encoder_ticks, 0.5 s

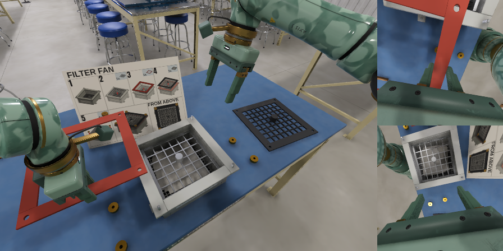R joints 102 22 -78 73 146 -122 -23, 531 -82 295, -13 22 -97, 87 50 0, 82. L joints 71 60 -63 144 132 -129 65, 305 228 178, -1 1 -100, -88 -47 0, 32. Torso joints 335. Base. Head 0 46. Camera 148 0 552, 69 0 -72, 0 -100 0
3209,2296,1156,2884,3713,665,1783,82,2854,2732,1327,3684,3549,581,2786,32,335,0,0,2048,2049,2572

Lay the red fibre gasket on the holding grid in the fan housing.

3209,2297,1156,2884,3713,665,1783,82,2967,2422,1191,3558,3541,561,3002,0,334,0,0,2048,2048,2572
